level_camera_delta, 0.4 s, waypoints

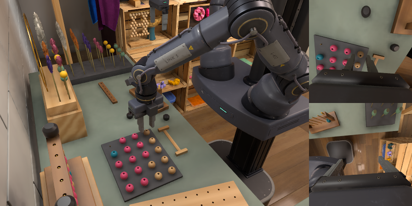R 20 360 1106, -1 100 0, -44 0 90, 110. L -24 562 614, 0 100 0, 81 0 58, 34. Base. Camera 612, 0 60 80, 100 -1 0

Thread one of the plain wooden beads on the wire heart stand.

R500500500 L500527500500500500500 B500500500
